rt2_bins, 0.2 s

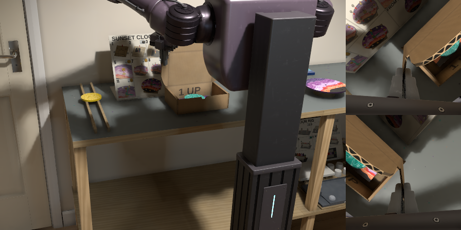R 562 -143 196, 18 8 -98, 75 -65 8, 2. L 558 134 197, 18 -7 -98, -74 -67 -9, 2. Base. Camera -1040 609 695, 87 -28 -41, -30 -95 2

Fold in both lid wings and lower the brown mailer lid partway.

0 122 131 126 132 123 101 245 121 124 126 124 122 155 245 128 128 128
